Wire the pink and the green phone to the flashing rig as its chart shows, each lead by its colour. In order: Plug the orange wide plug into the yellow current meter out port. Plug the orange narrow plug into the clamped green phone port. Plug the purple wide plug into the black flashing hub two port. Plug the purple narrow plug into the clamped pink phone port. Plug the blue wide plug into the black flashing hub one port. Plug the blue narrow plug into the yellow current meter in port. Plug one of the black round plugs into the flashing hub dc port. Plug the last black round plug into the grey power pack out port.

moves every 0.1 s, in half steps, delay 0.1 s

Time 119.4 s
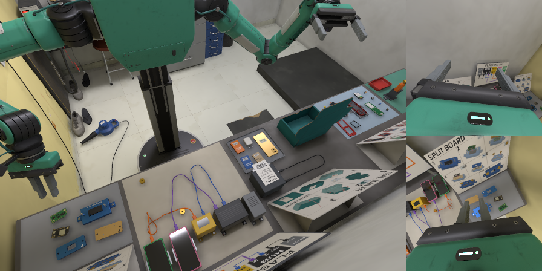C555 R393655304507587451401500487023e309599378 L603584393500510401400498500110e587659491

L452478458489530490500e521474490
L448478456489532490500e524470487
L448476456487534491500e526466488
L448476456485534495500e528464489
L452476458483532498500e528462489
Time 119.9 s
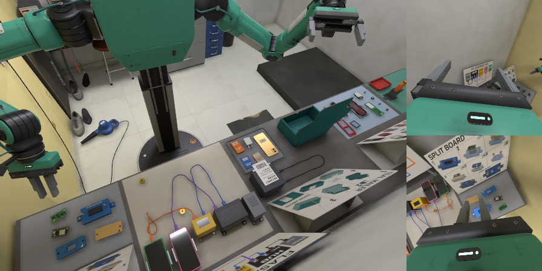C555 R393655304507587451401500487023e309599378 L590579381472503404404508528110e593652488

L459476457482528500500e527458491
L470478456483522503500e527454491
L483482454483518507500e528450494
L498486450484512510500e527448495
L517492448486502511500e525444499
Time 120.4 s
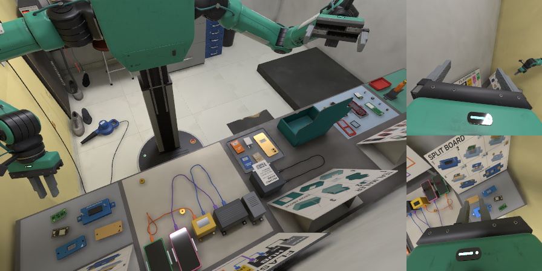C555 R393655304507587451401500487023e309599378 L581574368450488414413513548110e600640486

L538502445489492513500e523444503
L561516445493482514500e521442508
L583530445497474514500e519438512
L608546449505464512500e516438512
L629566457513456511500e513440513
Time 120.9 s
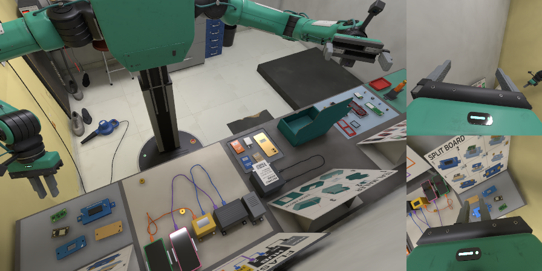C555 R393655304507587451401500487023e309599378 L594577353460476411408506539110e606624488

L625598464518456518500e509456509
L591640460525466535500e504486491
L549678455531478549500e501514476
L520704456537482556500e499526466
L503720466542482554500e498526463
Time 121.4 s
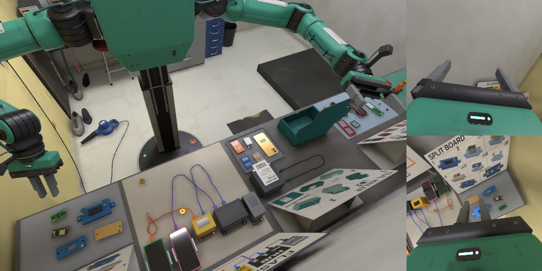C555 R393655305507587451401500487023e309599378 L620608341495489401403478507110e608617488

L492716480546480552500e499520462
L496684491546478552500e501508458
L504638496543474553500e504492455
L509612500543472553500e507480454
L507598508541470547500e507476454
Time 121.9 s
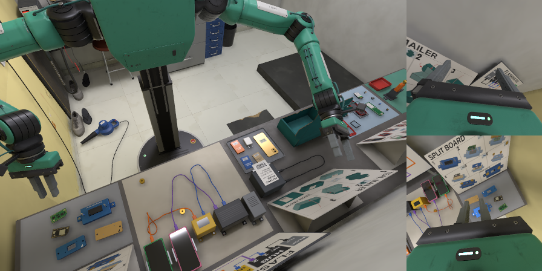C555 R393655305507587451401500487023e309599378 L622658335510529405426438474110e608621478

L505588518540470545500e506474456
L503582526541470543500e504474460
L498574535541472538500e504472460
L497564541540472536500e503472462
L497554546539472533500e503470463
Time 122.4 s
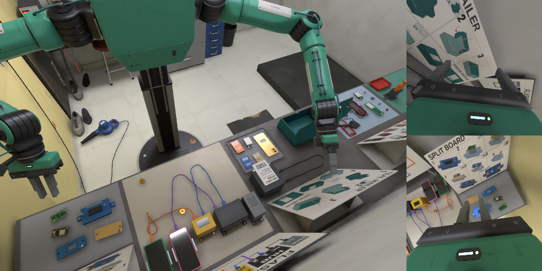C555 R393655304507587451401500487023e309599378 L623682340513566426467433434110e610614469

L497544550539474530500e502468470
L497534552537474529500e501468471
L498526553534474526500e501468471
L498518553533476523500e500468473
L498510553531478522500e499468479
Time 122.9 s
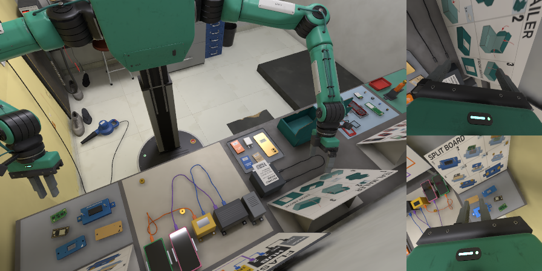C555 R393655304507587451401500487023e309599378 L623694353506589455504455411110e610605462

L497502550528478520500e499468479
L499498547525480517500e499472479
L499492542523482516500e498474486
L498490539520482514500e500478487
Re503500495 L500488536518484513500e497478487
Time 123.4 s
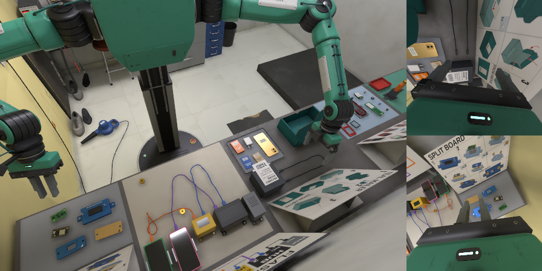C555 R393655304507587451401500487023e309599378 L623695365496598479528481406110e610597459

L500488531517486511500e497482487
L500488527513488509500e497484487
L498490521510490507500e497484492
L498490517508492506500e497488492
L498492513506496505500
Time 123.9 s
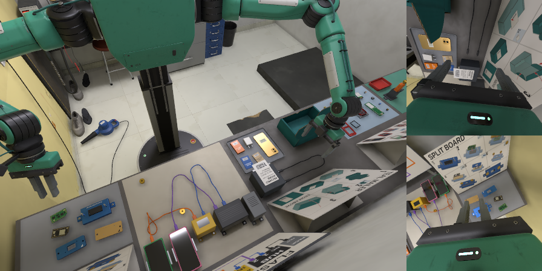C555 R393655305507587451401500487023e309598378 L623692373488599491541496409110e610592457

L500494509504498502500
hold
hold
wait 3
L496496503
hold
